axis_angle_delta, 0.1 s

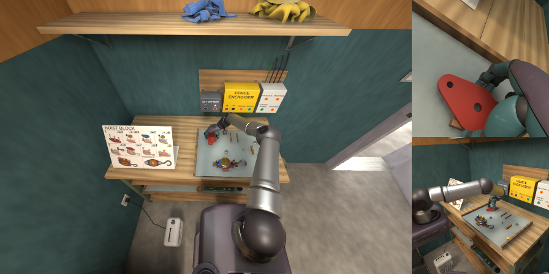R 683 126 38, 0 -1 -100, 10 99 -1, 63, tips 15 8 124, 24 87 125, 6 87 125, -10 40 63, -21 39 57. Base. Camera 20 156 864, 63 2 -78, 3 -100 0

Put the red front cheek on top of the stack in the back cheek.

position: -0.4 -0.2 2.4; rotation: -0.02 0.05 -1.00 1.5; gripper: 4.8; thumb: 0.1 2.5 -0.3; index: -0.1 -1.6 -0.1; middle: -0.1 -1.5 -0.2; ring: 0.0 0.0 -0.3; little: 0.1 0.1 -0.2
base: 0.0 0.0 0.0
